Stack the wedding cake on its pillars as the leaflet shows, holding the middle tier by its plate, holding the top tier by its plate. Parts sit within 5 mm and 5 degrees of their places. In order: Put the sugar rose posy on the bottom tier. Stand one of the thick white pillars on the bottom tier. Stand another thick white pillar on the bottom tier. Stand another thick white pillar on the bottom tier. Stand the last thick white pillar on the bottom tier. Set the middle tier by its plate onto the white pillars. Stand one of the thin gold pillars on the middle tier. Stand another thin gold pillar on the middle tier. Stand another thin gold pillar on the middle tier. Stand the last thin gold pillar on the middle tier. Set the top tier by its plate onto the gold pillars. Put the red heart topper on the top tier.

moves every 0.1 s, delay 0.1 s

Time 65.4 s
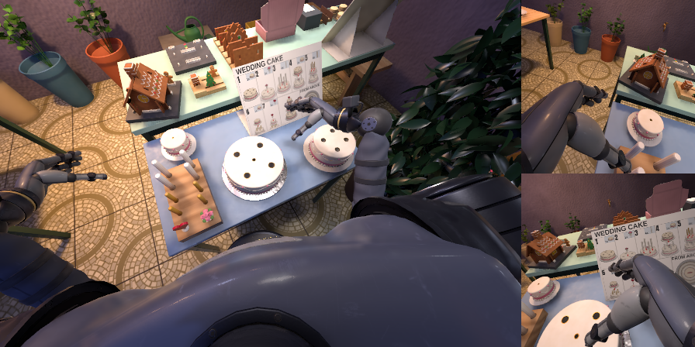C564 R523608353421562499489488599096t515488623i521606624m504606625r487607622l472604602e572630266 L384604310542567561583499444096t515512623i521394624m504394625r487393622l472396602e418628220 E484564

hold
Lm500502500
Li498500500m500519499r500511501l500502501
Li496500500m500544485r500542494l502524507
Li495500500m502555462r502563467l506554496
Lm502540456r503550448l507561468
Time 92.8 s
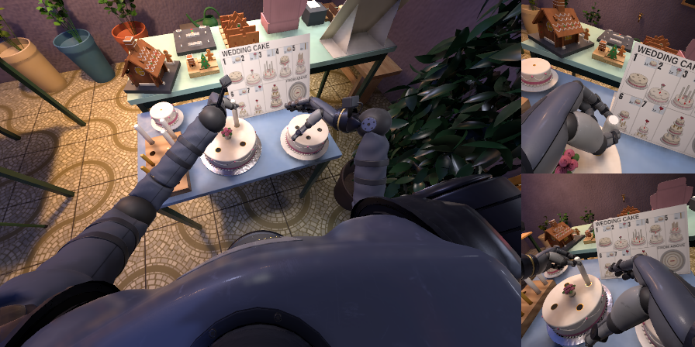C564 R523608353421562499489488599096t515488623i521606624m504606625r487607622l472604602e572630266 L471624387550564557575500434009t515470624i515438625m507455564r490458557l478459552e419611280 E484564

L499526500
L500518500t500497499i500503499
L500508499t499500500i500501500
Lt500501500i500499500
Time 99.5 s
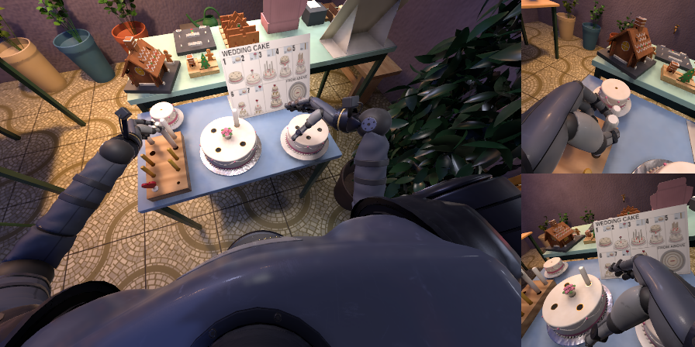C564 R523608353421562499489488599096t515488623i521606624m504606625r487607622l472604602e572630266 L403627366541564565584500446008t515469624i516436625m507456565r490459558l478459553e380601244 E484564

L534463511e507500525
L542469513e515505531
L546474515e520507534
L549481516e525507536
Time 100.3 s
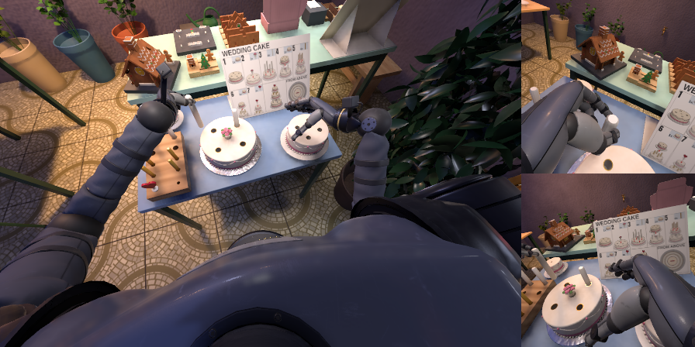C564 R523608353421562499489488599096t515488623i521606624m504606625r487607622l472604602e572630266 L439609377542564564584500446008t515469624i516436625m507455564r490459558l478459553e395604269 E484564

L517521504
L505516501
hold
hold
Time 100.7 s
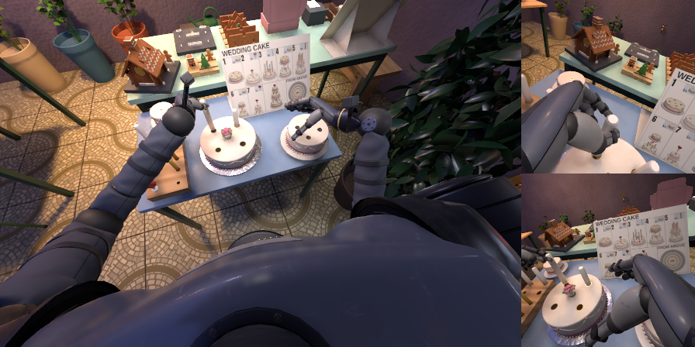C564 R523608353421562499489488599096t515488623i521606624m504606625r487607622l472604602e572630266 L446616379541564564584500446008t515469624i516436625m507455564r490459558l478459553e402608272 E484564

hold
L501505499
L501511499
L501514499
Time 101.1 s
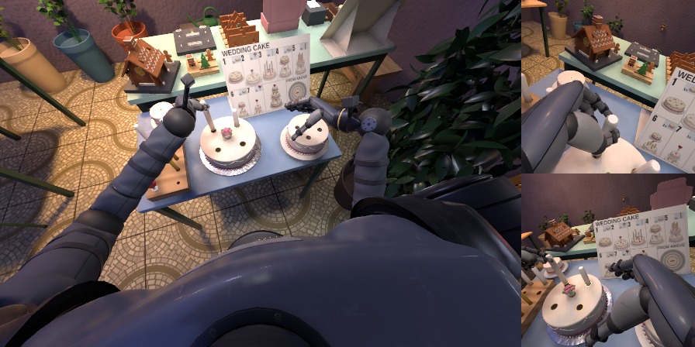C564 R523608353421562499489488599096t515488623i521606624m504606625r487607622l472604602e572630266 L446617379541564564584500446008t515469624i516436625m507455564r490459558l478459553e402609271 E484564

L501516500e500503496
L501521500
L500525500
L501526499
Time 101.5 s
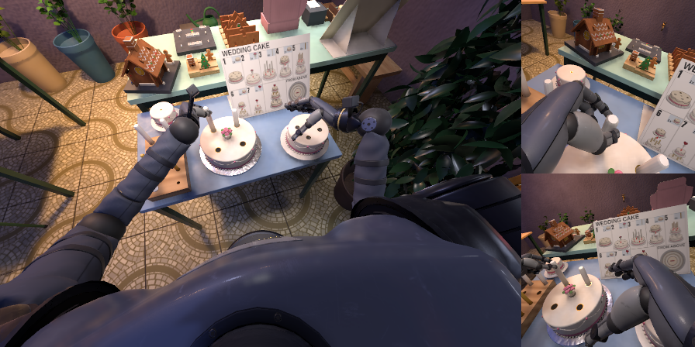C564 R523608353421562499489488599096t515488623i521606624m504606625r487607622l472604602e572630266 L447625379541564564584500446008t515469624i516436625m507455564r490459558l478459553e403610269 E484564

L501523499t501496499i500505499r500499500
L500513500t500499500i500502500
L500505500t500501500i500499500r500501500
Lt500502500i500498500r500501500
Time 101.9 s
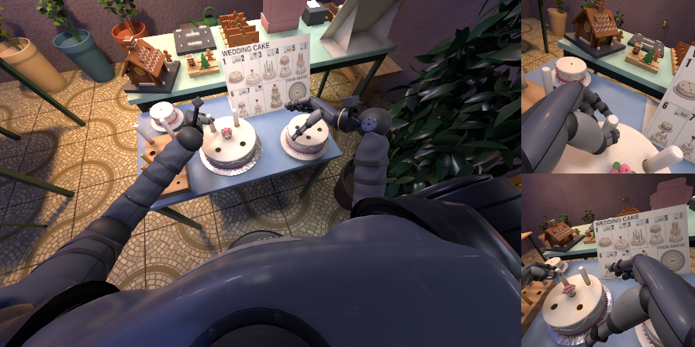C564 R523608353421562499489488599096t515488623i521606624m504606625r487607622l472604602e572630266 L447633379542564564584500446009t515470624i515436625m507455564r490458558l478459553e405613267 E484564

Lt500503500i500497500
Lt500503500i500497500
Lt500504500m500500502r500500502l500500502
Li500498500m500501505r500501504
Lm499500506l501502503
